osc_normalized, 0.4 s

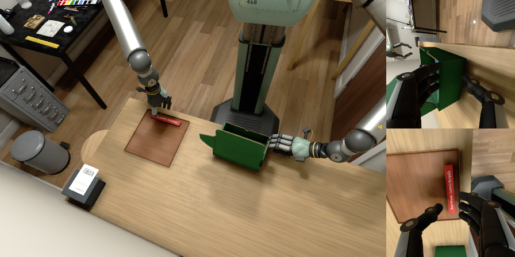R 439 -366 923, -1 -1 -100, -100 9 1, 30, tips 0 -25 144, 23 23 146, 0 23 146, -23 23 146. L 480 147 882, -11 -82 -55, 8 55 -83, 43, tips 0 31 145, 23 -29 147, 0 -29 146, -23 -29 147. Base. Camera 915 12 1774, -43 -22 -88, -29 95 -9

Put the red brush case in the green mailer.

[0.013, -0.010, -0.362, -0.001, 0.001, -0.013, 0.52, 0.000, 0.000, 0.000, 0.000, 0.000, 0.000, 0.000, 0.000, 0.000, 0.000, 0.000, 0.000, 0.000, 0.000, 0.000, 0.000, 0.000, 0.000, 0.56, 0.000, 0.000, 0.000, 0.000, 0.000, 0.000, 0.000, 0.000, 0.000, 0.000, 0.000, 0.000, 0.000, 0.000, 0.000]
